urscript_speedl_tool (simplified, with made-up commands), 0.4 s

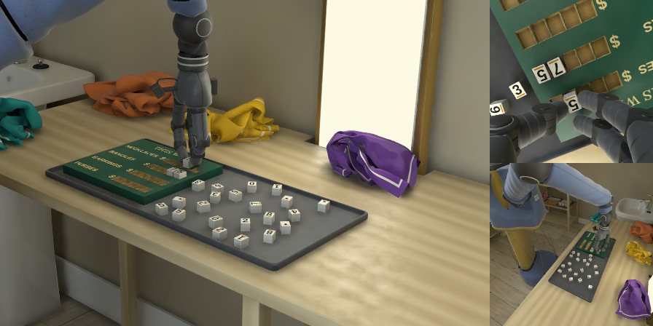R -93 576 1541, 0 100 1, -38 -1 92, 7, tips 0 -15 177, 15 16 178, -15 13 177. Base. Camera 629, 1 36 93, 100 -2 0

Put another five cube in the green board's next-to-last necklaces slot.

speedl(in_tool([0.000, -0.001, 0.011, 0.00, 0.00, 0.00]), a=5)
rq_move(255)
set_thumb([0.000, 0.000, 0.000])
set_index([0.000, 0.000, 0.000])
set_middle([0.000, 0.000, 0.000])
set_base([0.000, 0.000, 0.000])
